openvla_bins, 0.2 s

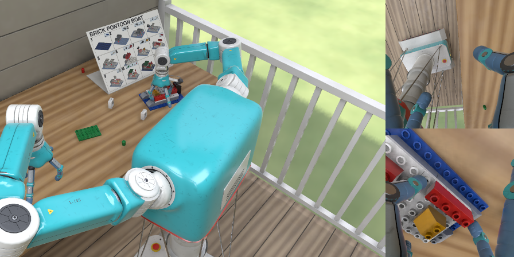R -150 -153 1727, -9 73 68, -85 30 -44, 71, tips 0 -42 123, 89 0 115, 0 42 123, -86 0 116. L -419 131 1019, -10 72 69, -99 -8 -6, 73, tips 0 43 123, 94 0 111, 0 -43 123, -93 0 111. Base. Camera 1134, 10 -72 -68

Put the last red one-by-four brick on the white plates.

131 118 120 128 128 128 155 128 127 128 130 128 127 128 129 128 124 128 125 128 128 128 128 128 128 147 128 128 128 128 128 128 128 128 128 128 128 128 128 128 128
